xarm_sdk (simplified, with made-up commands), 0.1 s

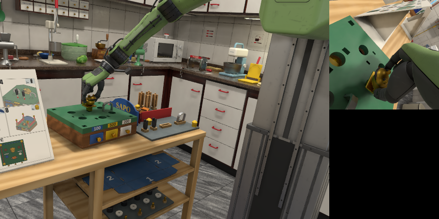R 230 -684 931, 4 -27 -96, 99 11 1, 21, tips 16 22 124, 17 70 125, 7 45 63, -11 43 56. Base. Camera 750 254 1225, -69 -67 -28, -71 69 12
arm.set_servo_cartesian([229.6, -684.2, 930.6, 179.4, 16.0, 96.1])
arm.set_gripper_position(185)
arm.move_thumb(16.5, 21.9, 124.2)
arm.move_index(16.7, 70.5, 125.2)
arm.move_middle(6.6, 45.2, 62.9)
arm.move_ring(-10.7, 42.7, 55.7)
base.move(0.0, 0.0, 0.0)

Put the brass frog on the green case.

arm.set_servo_cartesian([230.5, -683.6, 927.3, 179.4, 16.5, 96.1])
arm.set_gripper_position(52)
arm.move_thumb(18.8, 54.9, 113.2)
arm.move_index(20.2, 37.0, 111.9)
arm.move_middle(6.6, 44.4, 62.6)
arm.move_ring(-10.7, 42.7, 55.6)
base.move(0.1, 0.0, 0.0)
